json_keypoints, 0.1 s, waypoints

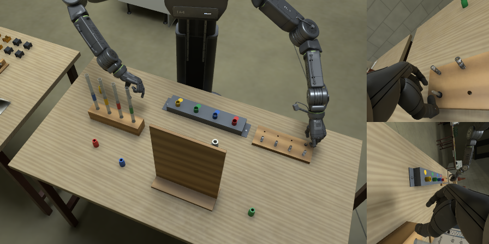R 420 -233 112, 53 12 -84, -22 98 0, 26, tips 13 13 104, 12 66 105, 6 37 62, -8 34 56, -18 33 50. L 548 517 51, 0 0 -100, -98 -22 0, 14, tips 14 -21 90, 14 -57 92, 6 -37 62, -8 -34 55, -18 -33 50. Base. Camera 1362 63 1287, -57 -5 -82, -9 100 0
{"right": {"points": [356.1, -246.5, 212.3, 425.0, -254.9, 111.8, 415.1, -210.3, 111.6], "thumb": [12.7, 13.0, 104.5], "index": [12.5, 65.6, 105.4], "middle": [5.6, 37.0, 62.4], "ring": [-8.1, 34.1, 55.7], "little": [-18.1, 32.9, 50.2]}, "left": {"points": [547.6, 517.1, 171.2, 531.4, 513.3, 51.2, 564.2, 520.7, 51.2], "thumb": [14.3, -20.9, 90.2], "index": [14.3, -57.5, 91.7], "middle": [5.7, -36.7, 62.1], "ring": [-8.4, -33.6, 55.1], "little": [-18.0, -33.1, 50.0]}, "base": [0.0, 0.0, 0.000]}

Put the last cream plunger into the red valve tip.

{"right": {"points": [356.6, -247.0, 212.6, 425.1, -255.1, 111.8, 414.8, -210.7, 111.6], "thumb": [13.2, 13.2, 104.5], "index": [12.4, 65.8, 105.4], "middle": [5.6, 37.0, 62.6], "ring": [-8.1, 34.1, 55.8], "little": [-18.0, 32.9, 50.4]}, "left": {"points": [547.8, 518.2, 171.9, 531.2, 514.4, 51.9, 564.7, 521.4, 52.0], "thumb": [14.3, -20.8, 90.2], "index": [14.4, -57.5, 91.7], "middle": [5.7, -36.8, 60.8], "ring": [-8.4, -33.5, 55.1], "little": [-18.1, -33.2, 48.7]}, "base": [0.1, 0.0, 0.000]}
